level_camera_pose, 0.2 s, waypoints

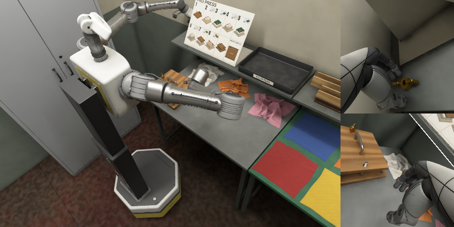R 41 1062 1073, 0 100 0, 10 0 99, 54, tips 13 15 134, 25 86 136, 6 86 135, -11 87 131. L 62 931 1589, 12 96 27, -92 0 40, 43, tips 14 -21 134, 25 -80 135, 7 -81 135, -11 -43 72. Base. Camera 2050, -10 76 64, 99 14 0
R510766518500600500510500599054t500500500i500500500m500500500r500500500 L515733647512596527408500540043t500500500i500500500m500500500r500500500 B500500500

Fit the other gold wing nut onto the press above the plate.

Rm500499500 L514733646512596525409500542043m500501500
